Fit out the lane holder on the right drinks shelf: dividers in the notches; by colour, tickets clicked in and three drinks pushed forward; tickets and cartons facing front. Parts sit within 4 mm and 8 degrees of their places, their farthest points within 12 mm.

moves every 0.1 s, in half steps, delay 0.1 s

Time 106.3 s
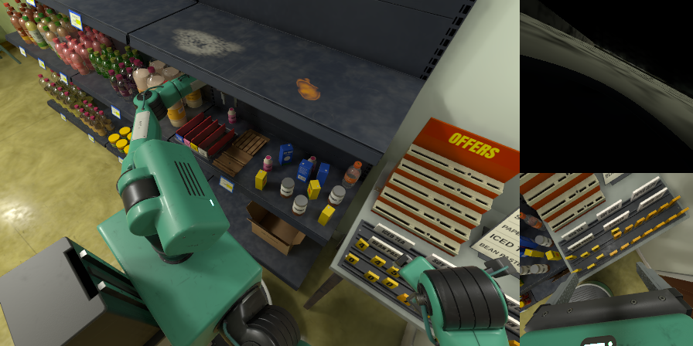C554 R587640278535591523555500416110e583643191 L466703505500600499594500465052e399656442

hold
hold
L500506498
L500516498
L498532498
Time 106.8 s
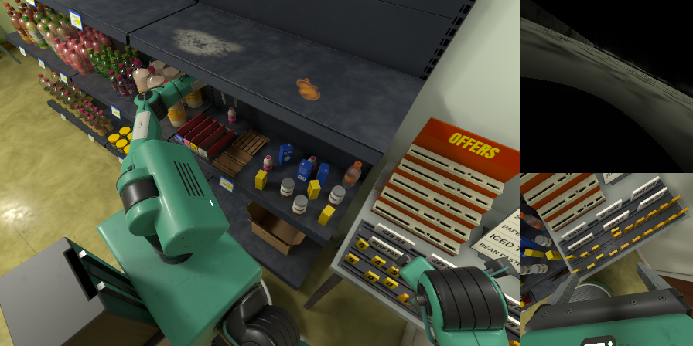C554 R587640278535591523555500416110e583643191 L467705505500600500594500465052e399657442

L498544500
L498552500
L500550498e502510500
L500536498
L500518498
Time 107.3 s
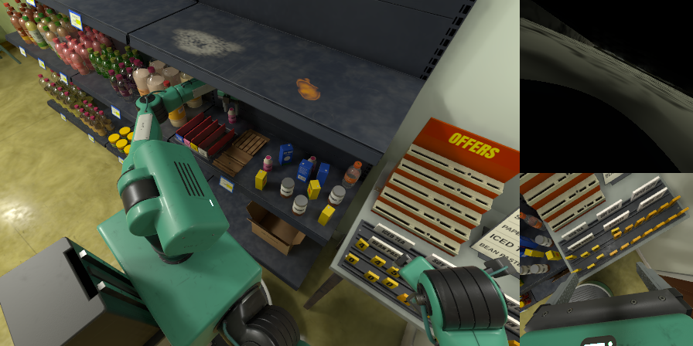C554 R587640278535591523555500416110e583643191 L467718505500600500594500465052e399660442

hold
hold
L498498498500500500482
hold
hold
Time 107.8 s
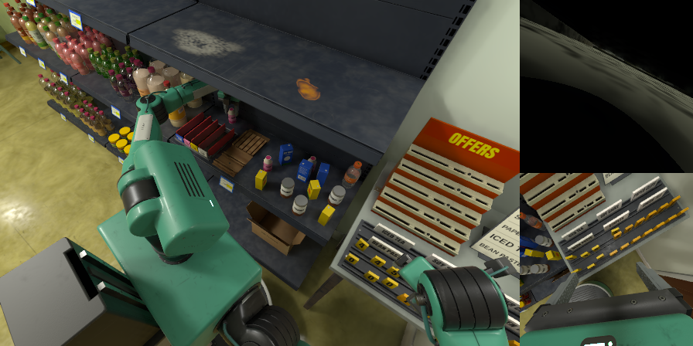C554 R587640278535591523555500416110e583643191 L466718505500600500594500465038e399661442

hold
hold
L500498498500500500495
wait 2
L500488498
L498476498
L496452496500502500500
